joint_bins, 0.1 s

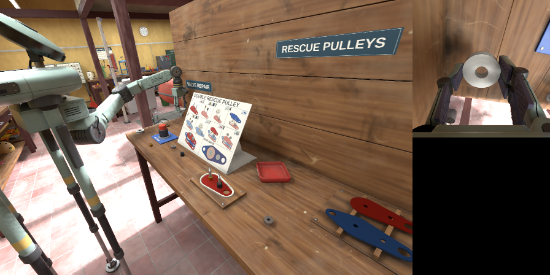R joints -34 106 80 73 77 104 54, 813 -49 120, 1 0 -100, -99 12 -1, 55. Torso joints 606. Base. Camera -69 -945 467, 71 56 -42, 59 -80 -8

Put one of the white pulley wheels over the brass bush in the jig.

119 130 122 141 123 130 122 97 128 128 128 128
